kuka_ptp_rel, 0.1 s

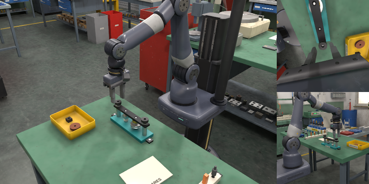R joints 6 23 87 0 70 78, 478 -44 935, 0 0 -100, 100 10 0, 44. Torso joints 397. Base. Camera 999 660 1475, -58 -64 -51, -74 67 1

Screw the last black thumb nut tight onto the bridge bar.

PTP_REL {A1 0.10, A2 -2.17, A3 -0.21, A4 -0.01, A5 2.40, A6 -0.09}
GRIP(83.8)
